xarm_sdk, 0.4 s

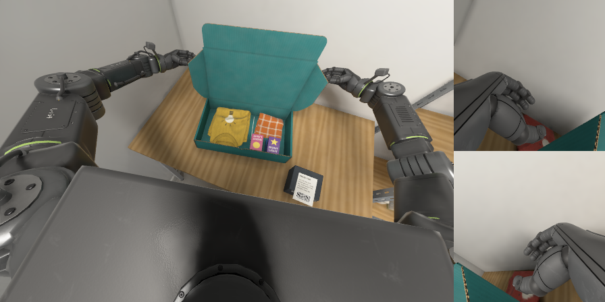R 679 -273 1071, 12 97 -23, 98 -16 -14, 33, tips 13 17 104, 18 62 105, 3 63 105, -10 63 102, -23 65 92. L 684 260 1064, 11 -97 -20, -98 -15 16, 34, tips 13 -16 104, 18 -63 105, 3 -62 105, -10 -63 102, -23 -65 92. Base. Camera 114 11 1490, 40 7 -91, 18 -98 0
right.set_servo_cartesian([678.7, -272.5, 1070.8, -149.4, -74.5, 51.2])
right.set_gripper_position(351)
right.move_thumb(12.6, 16.6, 104.0)
right.move_index(17.7, 62.3, 105.2)
right.move_middle(3.4, 62.6, 105.3)
right.move_ring(-10.3, 62.8, 102.4)
right.move_little(-23.1, 65.1, 91.8)
left.set_servo_cartesian([684.3, 260.2, 1064.4, 141.7, -75.5, -44.1])
left.set_gripper_position(360)
left.move_thumb(12.5, -15.9, 104.4)
left.move_index(17.7, -62.8, 105.5)
left.move_middle(3.5, -62.5, 105.4)
left.move_ring(-10.5, -63.2, 102.2)
left.move_little(-23.1, -64.8, 91.6)
base.move(0.0, 0.0, 0.0)

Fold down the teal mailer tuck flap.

right.set_servo_cartesian([672.1, -268.3, 1102.8, -172.1, -68.3, 76.4])
right.set_gripper_position(367)
right.move_thumb(12.8, 15.9, 104.1)
right.move_index(17.7, 63.1, 105.2)
right.move_middle(3.4, 63.6, 105.3)
right.move_ring(-10.3, 63.5, 102.0)
right.move_little(-22.8, 65.6, 91.8)
left.set_gripper_position(361)
left.move_thumb(11.9, -16.3, 104.3)
left.move_index(17.7, -62.0, 105.4)
left.move_little(-23.2, -64.6, 91.6)
base.move(-0.2, 0.1, 0.0)
